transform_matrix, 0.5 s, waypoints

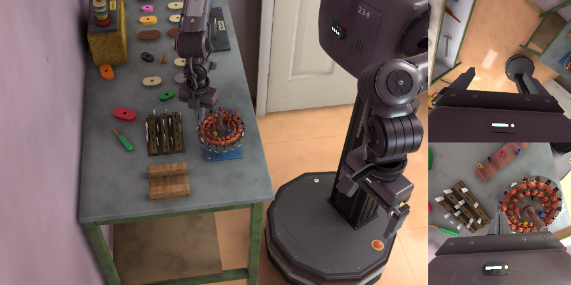R 438 -252 110, 0 0 -100, -59 81 0, 1. L 459 408 468, 0 0 -100, 0 -100 0, 110. Base. Camera 952 705 1269, -33 -56 -76, -85 53 -3
right matrix: -0.810 -0.586 0.004 0.438 -0.586 0.810 -0.001 -0.252 -0.003 -0.004 -1.000 0.110; gripper: 0.001
left matrix: 1.000 0.000 -0.002 0.459 0.000 -1.000 -0.001 0.408 -0.002 0.001 -1.000 0.468; gripper: 0.110
base: 0.000 0.000 0.000

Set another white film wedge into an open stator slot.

right matrix: -0.810 -0.586 -0.001 0.438 -0.586 0.810 -0.001 -0.254 0.001 0.000 -1.000 0.101; gripper: 0.000
left matrix: 1.000 0.000 -0.003 0.459 0.000 -1.000 -0.003 0.408 -0.003 0.003 -1.000 0.468
